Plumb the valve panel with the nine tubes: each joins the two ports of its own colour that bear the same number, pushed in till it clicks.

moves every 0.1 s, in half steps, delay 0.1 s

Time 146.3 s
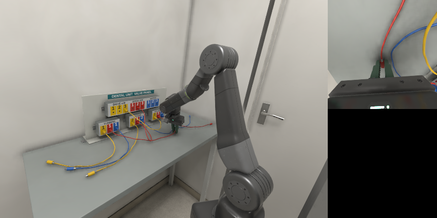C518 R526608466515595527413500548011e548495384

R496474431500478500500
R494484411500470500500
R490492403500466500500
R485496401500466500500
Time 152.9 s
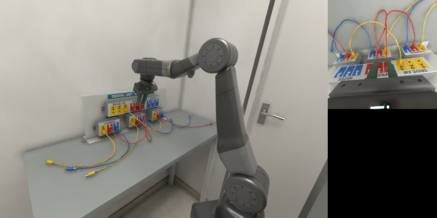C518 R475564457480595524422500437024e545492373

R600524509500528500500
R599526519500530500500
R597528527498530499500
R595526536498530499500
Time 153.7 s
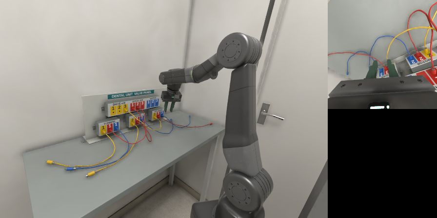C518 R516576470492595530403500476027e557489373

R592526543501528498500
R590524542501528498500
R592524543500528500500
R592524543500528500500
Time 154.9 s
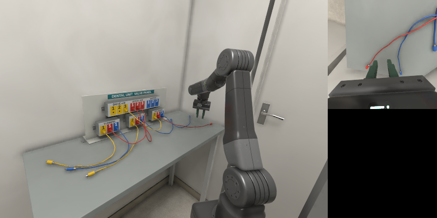C518 R576593500512595528408500540027e567499400

R590524542501528498500
R583526538501526498500
R570530535501522498500
R549528526501514498500
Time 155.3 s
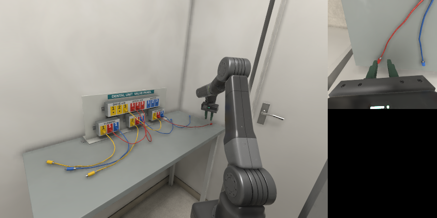C518 R595600509517595525418500557027e573505411

R527522515500506500500
R512512505500502500500
R503504500
hold
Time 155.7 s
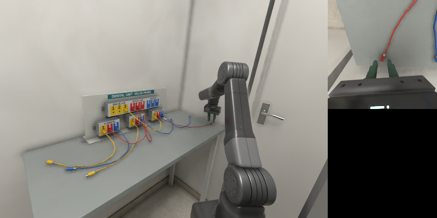C518 R598603511518595524419500559027e574508414

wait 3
R496498499
hold
R497498497
hold
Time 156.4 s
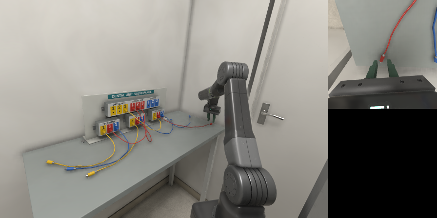C518 R598603511518595525419500559027e574508414

hold
R501508498
R503520500
R503528503
R503528503
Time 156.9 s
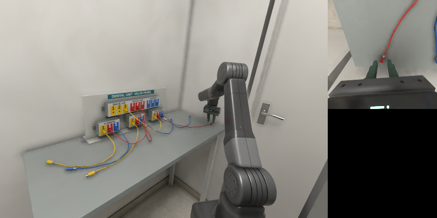C518 R598606511518595525419500559027e574509416

R503522503
R503514503
hold
hold
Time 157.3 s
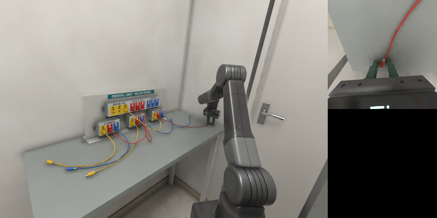C518 R599611512518595525419500559027e574511418

R500502497501500498473
hold
hold
hold
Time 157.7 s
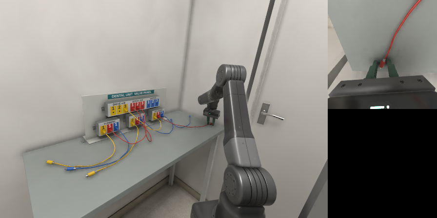C518 R599611512519595525419500559027e574511417

hold
R501502498
hold
hold
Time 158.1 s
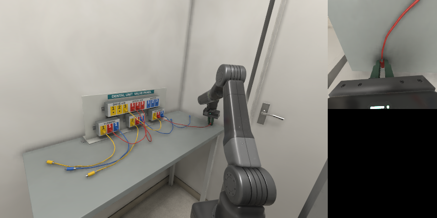C518 R599611512519595525419500559011e574511417

hold
R501494496
R496484492500500500500
R479468488500494500500
R459458481500488500500
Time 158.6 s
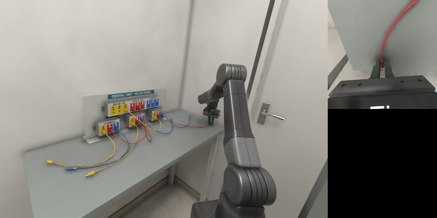C518 R597608511518595525418500558011e573509415

R437456473500480500500
R421460467500474500500
R409466465500470500500
R406472465499468502500
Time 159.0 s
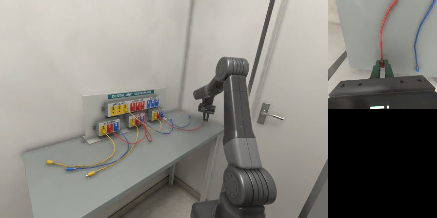C518 R580599505514595528409501542011e568502405

R405474464499468502500
R405472464500468500500
R406472465500468500500
R408472464499466502500
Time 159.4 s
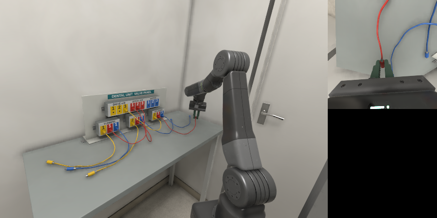C518 R559593497506595531402501518011e562497396

R406472465499466502500
R406472465502468501500
R406474465502468501500
R406472465499468502500
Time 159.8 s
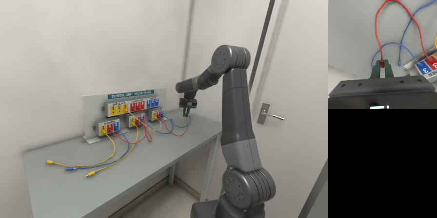C518 R539588490498595532400500493011e558495389

R406472465499468502500
R406474465500468500500
R408472464500468500500
R408472464499468502500
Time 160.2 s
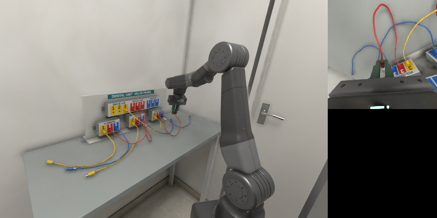C518 R518582483491595530405501469011e553494384

R406472465499468502500
R406472465500468500500
R406472465502466501500
R408472467500468503500
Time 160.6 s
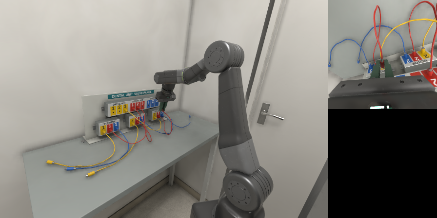C518 R497576475484595527416501446011e548494381

R414476469499470502500
R421482475500474500500
R439494488500482500500
R459504499499488502500
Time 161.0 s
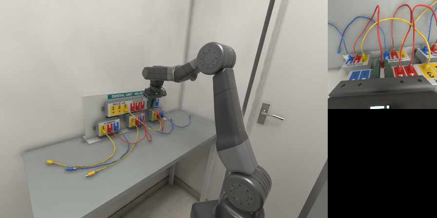C518 R479573471479595523427501431011e542496382

R476508506
R489506507
hold
hold
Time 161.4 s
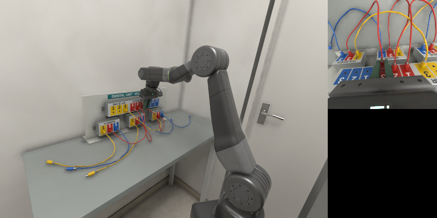C518 R476575472478595521429500430011e539498384

hold
R503498500
hold
R506498500
R506498500
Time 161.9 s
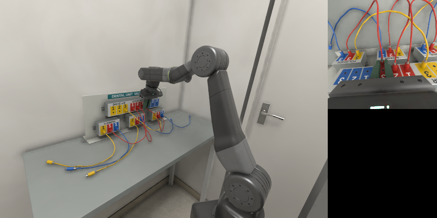C518 R476575472478595522429500430011e539498384

hold
hold
R497496503
R492496506
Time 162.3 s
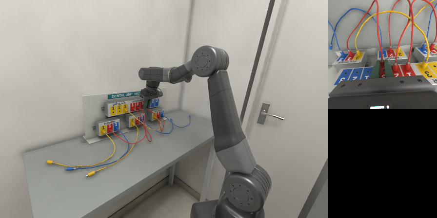C518 R476574473478595522429500430011e539498385

R491496508
R491498508
R490498512504500501500
R485498518505500504500
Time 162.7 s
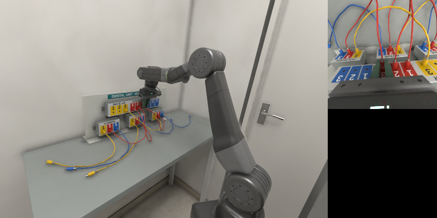C518 R474574474479595522429500429011e537500386

R478498523506500505500
R473498529509500508500
R478498526
R479498524
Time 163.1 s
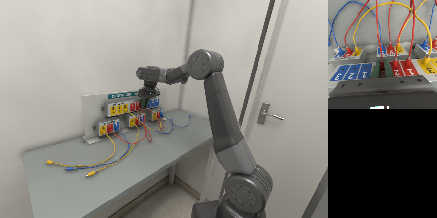C518 R473574475478595522429500429011e535501388

R487498515506500505500
R498498506505500504500
R503498500503500503500
R505498497502500501500
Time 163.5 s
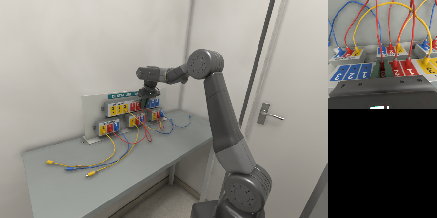C518 R473574475478595522429500429011e536500387

R505498497
hold
hold
R505498497500500500513
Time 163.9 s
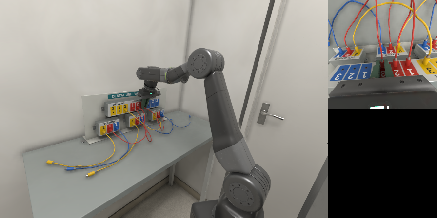C518 R473574475478595522429500429011e537500387

hold
hold
hold
R503494497
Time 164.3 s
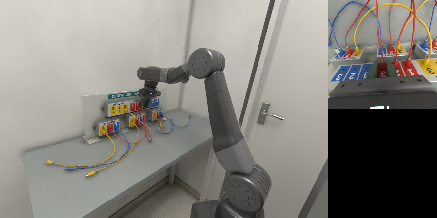C518 R473574475478595522429500429024e537500386

R504488495
R509474492
R513460488
R518454476500498500500
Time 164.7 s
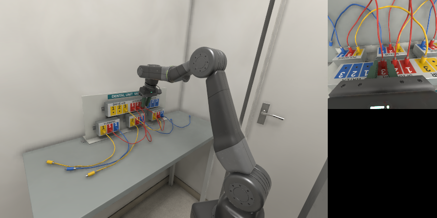C518 R475569474478595522429500429024e539498385

R521458463500494500500
R522474446500488500503
R518496426500480500500
R510512414500474500500
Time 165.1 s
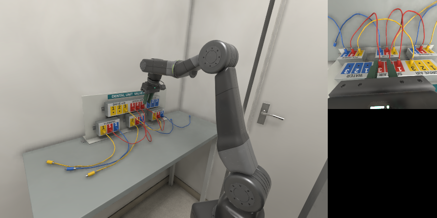C518 R478564462476595520436500423024e546493376

R501522409500470500500
R488528409500468500500
R477528410498468499500
R470526412498470499500
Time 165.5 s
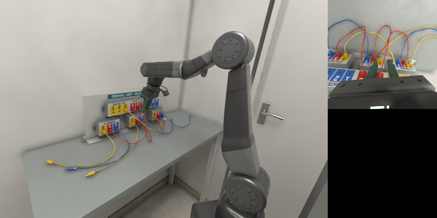C518 R476570442472595514456501410027e551489367

R466528413499470502500
R463530414499470502500
R462532415500472500500
R462532415500472500500
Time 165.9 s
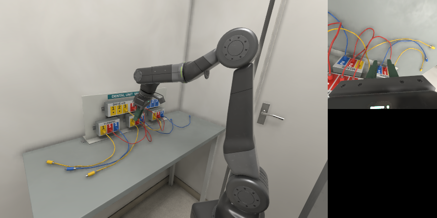C518 R467577423470595508477501403027e550488362

R463532417499470502500
R462532418499470502500
R463532417498472499500
R462532415498472499500
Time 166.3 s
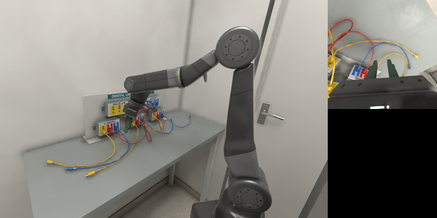C518 R458584405469595501499500400027e547489359

R462532418500470500500
R462532418499470502500
R463532417499470502500
R463532417499470502500
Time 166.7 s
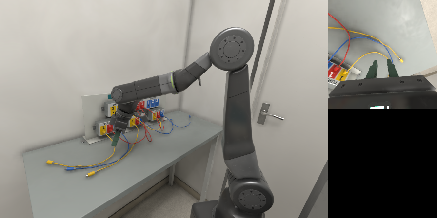C518 R450592387470595494521500402027e541491356

R462532418500472500500
R464534425500474500500
R469536437499478502500
R478530458499486502500
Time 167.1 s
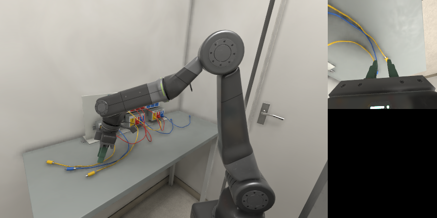C518 R441600370472595488540500408027e532494352

R488522477
R495514490500498500500
hold
hold
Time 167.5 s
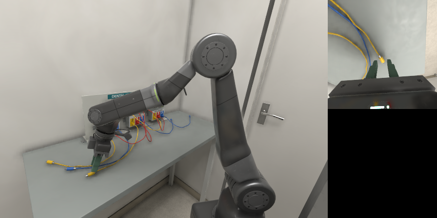C518 R439603367472595487543500410027e529495351

hold
R502498501
hold
R500498503
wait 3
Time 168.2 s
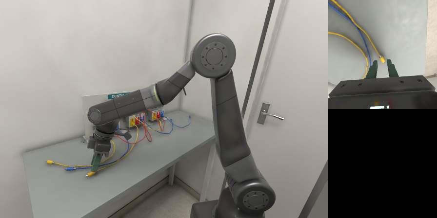C518 R439603368472595487543500410027e529495352

R498508499
R494520500
R493528499
R493530499
R494524498
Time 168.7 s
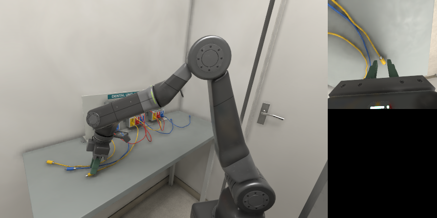C518 R438608367472595487543500410027e525497352

R497516497
hold
hold
R501502498500500500473
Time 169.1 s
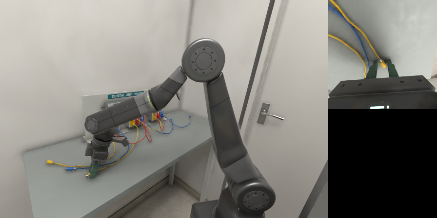C518 R437611367472595487543500410027e523498352

hold
hold
R502502501
hold
hold
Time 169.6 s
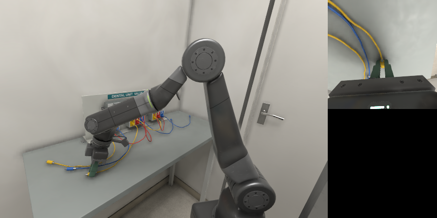C518 R437611367472595487543500410011e523498352

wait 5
R503494503
R509486505
R528474510499504502500
R550468516499510502500
